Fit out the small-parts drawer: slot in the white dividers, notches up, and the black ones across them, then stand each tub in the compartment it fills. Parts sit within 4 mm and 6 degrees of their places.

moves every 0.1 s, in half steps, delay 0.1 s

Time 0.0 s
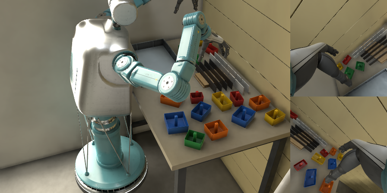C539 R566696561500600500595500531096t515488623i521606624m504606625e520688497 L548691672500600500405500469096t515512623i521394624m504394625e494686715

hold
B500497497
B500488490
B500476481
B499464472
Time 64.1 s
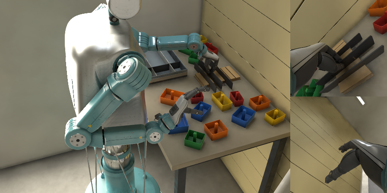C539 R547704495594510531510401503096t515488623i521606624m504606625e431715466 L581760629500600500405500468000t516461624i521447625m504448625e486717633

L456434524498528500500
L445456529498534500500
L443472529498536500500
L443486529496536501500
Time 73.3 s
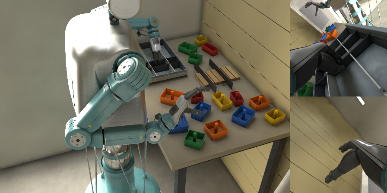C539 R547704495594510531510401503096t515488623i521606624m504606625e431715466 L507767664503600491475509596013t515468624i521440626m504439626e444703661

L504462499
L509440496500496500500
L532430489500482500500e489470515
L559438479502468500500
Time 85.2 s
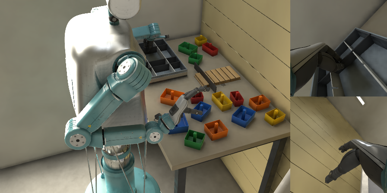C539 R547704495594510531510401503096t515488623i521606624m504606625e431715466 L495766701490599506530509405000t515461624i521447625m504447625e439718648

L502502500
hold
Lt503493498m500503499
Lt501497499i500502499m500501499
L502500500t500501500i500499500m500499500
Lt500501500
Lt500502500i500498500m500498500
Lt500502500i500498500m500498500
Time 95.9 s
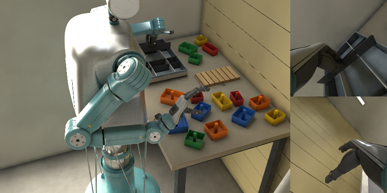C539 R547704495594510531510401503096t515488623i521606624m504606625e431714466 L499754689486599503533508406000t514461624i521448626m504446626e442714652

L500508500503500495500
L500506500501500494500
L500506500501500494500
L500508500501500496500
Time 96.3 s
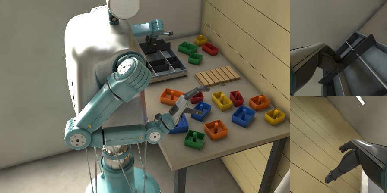C539 R547704495594510531510401503096t515488623i521606624m504606625e431714466 L499756689489599505533508406000t514461624i521448626m504446626e440714652

L500508500501500496500
L502506500501500496500
hold
L502500502
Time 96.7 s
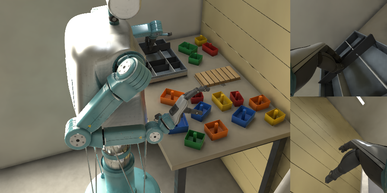C539 R547704495594510531510401503096t515488623i521606624m504606625e431714466 L499757689492600506533508406000t514461624i521448626m504446626e438715651

hold
L502498502
L502490500
L502478500t503492498m501503498
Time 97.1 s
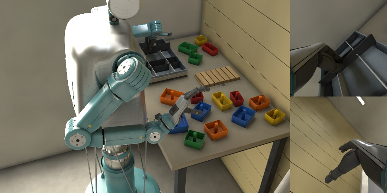C539 R547704495594510531510401503096t515488623i521606624m504606625e431714466 L499757689492600506533508406000t514461624i521448626m504446626e438715651

L502472502
L502472502500500502500
L506476501496500511500e521482520
L515480501490502521500e535444550
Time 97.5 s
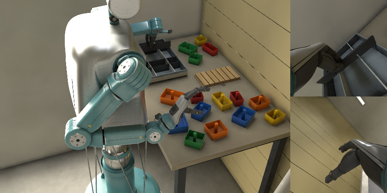C539 R547704495595510531510401503096t515488623i521606624m504606625e431714466 L499752689492600506533508406000t515461624i521448626m505447625e439714652

L511484506489500523500e538416563
Le521440540
L497498503497498505500
hold
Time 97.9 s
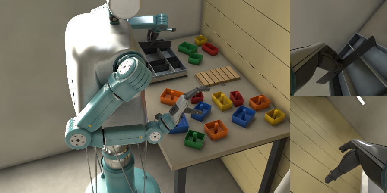C539 R547704495595510531510401503096t515488623i521606624m504606625e431714466 L501749689479598501532508405000t515461624i521448626m505447625e445701662

hold
L500496502
L500492500e499490506
L500490500e498486509
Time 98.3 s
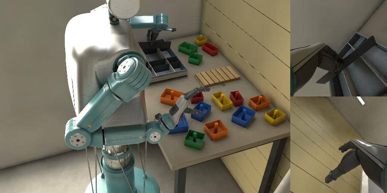C539 R547704495594510531510401503096t515488623i521606624m504606625e431714466 L500749689479598500532507405000t515461624i521448626m505447625e446701662

L500492500502500498500e493486508
L498500498502502491500e483488506
L493510497503502485500
hold
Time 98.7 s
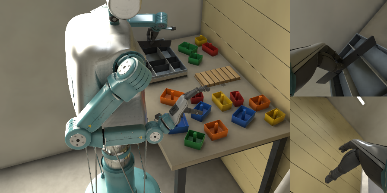C539 R547704495594510531510401503096t515488623i521606624m504606625e431715466 L500748689482598501532507405000t515461624i521448626m505447625e444698663

L498504500501500496500
hold
hold
Lt503491497
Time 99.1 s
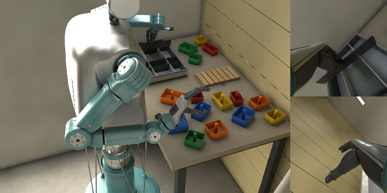C539 R547704495594510531510401503096t515488623i521606624m504606625e431715466 L500749689487599502532506405000t515461624i521448626m505447625e441698664

L498504498
L498508498500498502500
L498510498
L500508500
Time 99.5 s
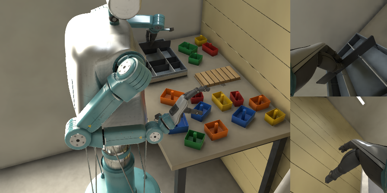C539 R547704495594510531510401503096t515488623i521606624m504606625e431715466 L499750689486599502532507406000t515461624i521447626m505447625e441698663

L500510500
L500512500
L500512500
L500512500
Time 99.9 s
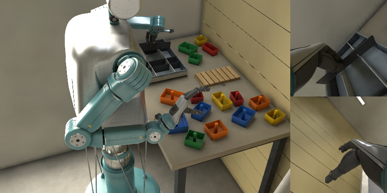C539 R547704495594510531510401503096t515488623i521606624m504606625e431715466 L499752689486599502532507406000t515461624i521447626m505447625e442699663

L500510500
hold
hold
hold
L500494500
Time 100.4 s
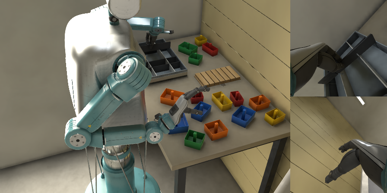C539 R547704495594510531510401503096t515488623i521606624m504606625e431715466 L499754689486599502532507406000t515461624i521447626m505447625e442700662

L500490500
L500488500
L502488500
L504484499499502506500m500502499
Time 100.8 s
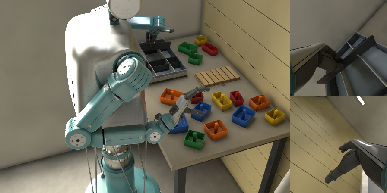C539 R547704495594510531510401503096t515488623i521606624m504606625e431715466 L499752689486599502532507406000t515461624i521447626m505447625e441699663

L504482501498504511500
L504488501
L502496500498500502500
hold
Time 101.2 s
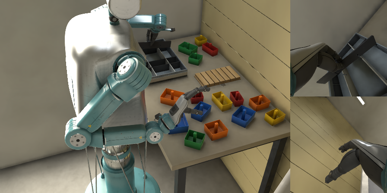C539 R547704495594510531510401503096t515488623i521606624m504606625e431715466 L500749689481598502530507405000t515461624i521447626m505446625e444699663

hold
hold
L498504500501500496500
L494508499502500491500
L493508497503498493500
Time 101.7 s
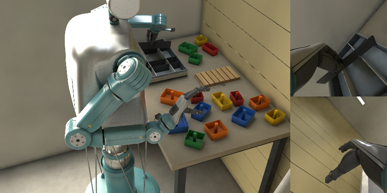C539 R547704495594510531510401503096t515488623i521606624m504606625e431715466 L500749689482598502531507405000t515461624i521447626m505446625e443699663

L498508498
L502508500
L500512500
L500512500
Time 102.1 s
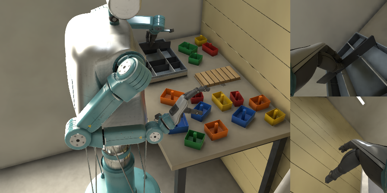C539 R547704495594510531510401503096t515488623i521606624m504606625e431715466 L499751689485599503532507405000t515461624i521447626m505446625e442699663

L500512500
L500508500
L500504500
hold
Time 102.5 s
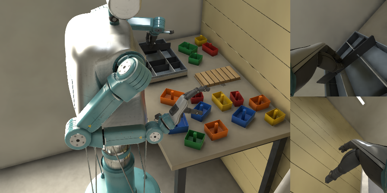C539 R547704495594510531510401503096t515488623i521606624m504606625e431715466 L499753689485599503532507405000t515461624i521447626m505446625e442700662

hold
L500500500
L500504500501500496500
L500508500502500491500
L498510498504500491500
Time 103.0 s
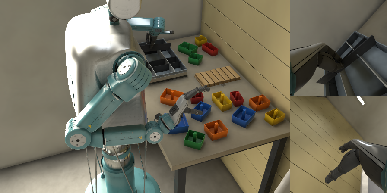C539 R547704495594510531510401503096t515488623i521606624m504606625e431715466 L499754689486599503532507405000t515461624i521447626m505446625e441700662

L498508498503500493500
L498506500503500495500
L498506500501500496500
L498506498501500494500
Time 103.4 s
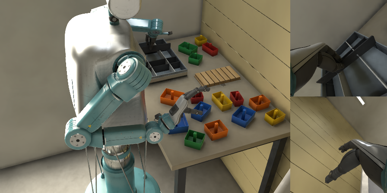C539 R547704495594510531510401503096t515488623i521606624m504606625e431715466 L499756689491599505532508406000t515461624i521447626m505446625e439700662

L498506498501500494500
L498506500
L500502500502500500500
L500500500
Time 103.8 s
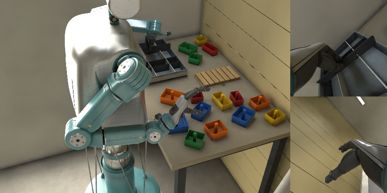C539 R547704495594510531510401503096t515488623i521606624m504606625e431715466 L499757689495600505532507406000t515461624i521447626m505446625e437700662

hold
hold
L500504500500500498500
L500508500
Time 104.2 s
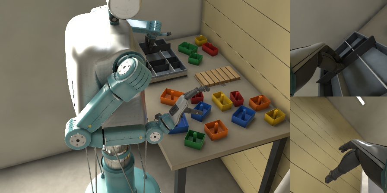C539 R547704495594510531510401503096t515488623i521606624m504606625e431715466 L499757689495600506532507406000t515461624i521447626m505446625e437700662

L500510502
L500512502
L502512500
L502512500
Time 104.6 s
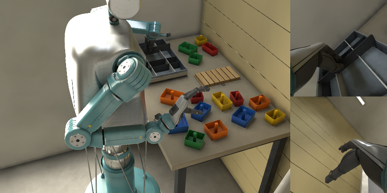C539 R547704495594510531510401503096t515488623i521606624m504606625e431715466 L498759689496600506532507406000t515461624i521447626m505446625e437701662

L502512500
L502512500
L500512500
L500512502
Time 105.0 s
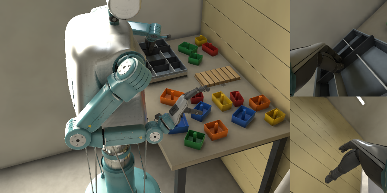C539 R547704495594510531510401503096t515488623i521606624m504606625e431715466 L499762689496600506532507406000t515461624i521447626m505446625e437702661

L500512500
L502512500
L502512500
L502512502t502491497i499507497m499502500
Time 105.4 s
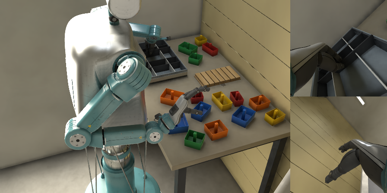C539 R547704495594510531510401503096t515488623i521606624m504606625e431715466 L499765689496600506532507406000t515461624i521447626m505446625e437703660

L500512502
L500510500
L500506500
hold
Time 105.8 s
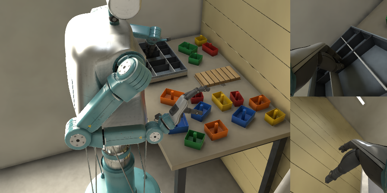C539 R547704495594510531510401503096t515488623i521606624m504606625e431715466 L499766689496600506532507406000t515461624i521447626m504446626e437704659

hold
L500502500t501496499i500503499m500501500
L500500500t501500500i500500501m500501500e501494504
Lt500501500i500499500m500499500
Lt500502500i500499500m500498500
Lt500502500i500495500m500497500
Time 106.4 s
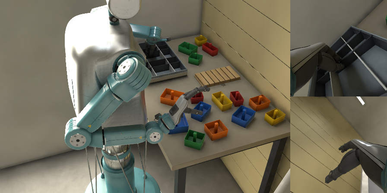C539 R547704495594510531510401503096t515488623i521606624m504606625e431715466 L499766689496600506532507406001t514462624i521447626m503445626e438703660

Lt500502500i500495500m500497500
Lt501506500i500489499m500494500
Lt501505500i500494498m500495499
L500494500t500502500i500494499
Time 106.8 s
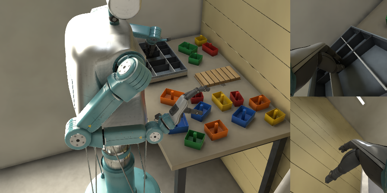C539 R547704495594510531510401503096t515488623i521606624m504606625e431715466 L499766689496600506532507406011t515467624i521442627m503440626e438703660

L500484500i500497500
L500466500m501500500
L500448500
L498446500
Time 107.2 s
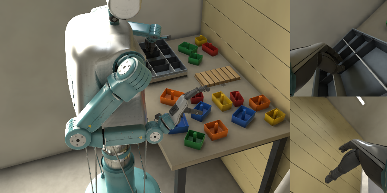C539 R547704495594510531510401503096t515488623i521606624m504606625e431715466 L499761689496600506532507406015t515468624i521438626m504438625e437702661

L500462500
L500480500
hold
hold
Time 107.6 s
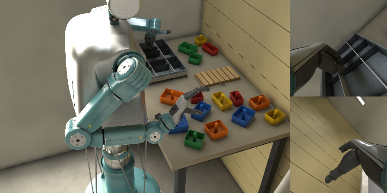C539 R547704495594510531510401503096t515488623i521606624m504606625e431715466 L499754689496600506532507406014t515467624i521438626m504438625e436698663

hold
Lt500502500i500498500m500501500
Lt500511502i499487503m500508494
Lt500526502i497473502m501518476
Lt501537499i496467499m501515461
Lt501530497i495471495m501506462
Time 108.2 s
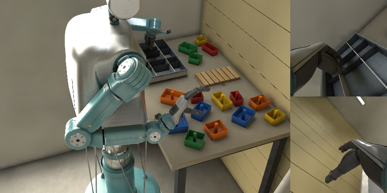C539 R547704495594510531510401503096t515488623i521606624m504606625e431715466 L499754689496600506532507406028t514479626i520424628m505449615e436698663

Lt500520497m501501478
Lt500510498i499492498m501502491
Lm500500495
hold
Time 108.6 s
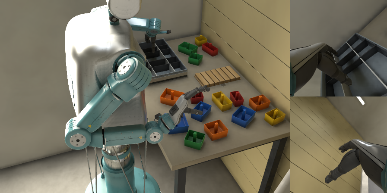C539 R547704495594510531510401503096t515488623i521606624m504606625e431715466 L499754689496600506532507406070t515511623i515395624m506457578e436698663

Lm500499498
hold
Le497518488
Le494544473
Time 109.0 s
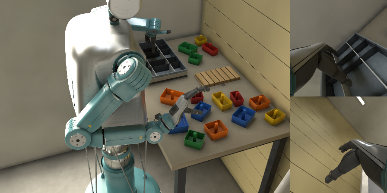C539 R547704495594510531510401503096t515488623i521606624m504606625e431715466 L499754689496600506532507406072t515512623i516394624m506456574e436698663

L500500500e496560462
L500500500502500500500e500564455
Le506562452
Le511560448
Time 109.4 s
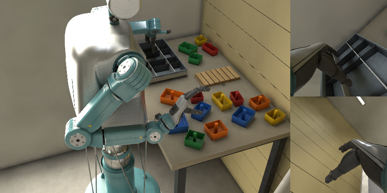C539 R547704495594510531510401503096t515488623i521606624m504606625e431715466 L499754689496600506532507406072t515512623i516394624m506456574e436709656

Le517558445
Le522554442
Le526550441
Le521534456
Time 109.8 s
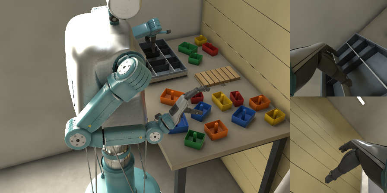C539 R547704495594510531510401503096t515488623i521606624m504606625e431715466 L499754689496600506532507406072t515512623i516394624m506456574e439721644

hold
L500500500
hold
hold
L500500500
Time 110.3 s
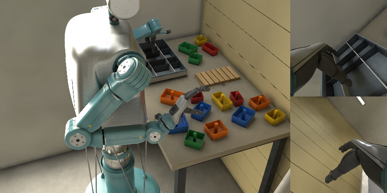C539 R547704495594510531510401503096t515488623i521606624m504606625e431714466 L499754689496600507532508406072t515512623i516394624m506456574e441726638

hold
L502498502t500491502i500509502
L507492503500502500500t500486502i500515502
L515486505498508500500t500485501i500515501
L535482511498518498500t500489500i500511500
L552482515498528498500t500491499i500510499
